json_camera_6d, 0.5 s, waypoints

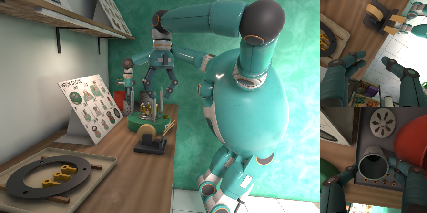R -207 -39 1337, -2 97 25, -17 -25 95, 59, tips 0 -39 146, 12 38 146, -12 36 147. L -1 -42 704, -5 97 24, 94 -4 34, 35, tips 0 27 145, 12 -25 146, -12 -25 147. Base. Camera 386, 4 -97 -24
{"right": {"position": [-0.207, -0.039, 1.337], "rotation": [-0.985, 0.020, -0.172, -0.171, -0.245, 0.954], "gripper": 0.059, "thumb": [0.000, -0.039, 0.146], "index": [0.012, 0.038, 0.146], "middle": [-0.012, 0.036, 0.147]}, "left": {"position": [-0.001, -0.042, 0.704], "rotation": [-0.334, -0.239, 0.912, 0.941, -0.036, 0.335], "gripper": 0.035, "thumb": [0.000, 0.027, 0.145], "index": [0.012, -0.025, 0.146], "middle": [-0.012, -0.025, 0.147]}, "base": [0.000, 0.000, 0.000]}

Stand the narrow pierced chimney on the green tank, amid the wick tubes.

{"right": {"position": [-0.206, -0.047, 1.335], "rotation": [-0.983, 0.017, -0.181, -0.179, -0.253, 0.951], "gripper": 0.041, "thumb": [0.000, -0.023, 0.143], "index": [0.012, 0.026, 0.145], "middle": [-0.012, 0.025, 0.145]}, "left": {"position": [-0.001, -0.042, 0.704], "rotation": [-0.334, -0.239, 0.912, 0.941, -0.036, 0.335], "gripper": 0.035, "thumb": [0.000, 0.026, 0.145], "index": [0.012, -0.025, 0.146], "middle": [-0.012, -0.026, 0.147]}, "base": [0.000, 0.000, -0.001]}
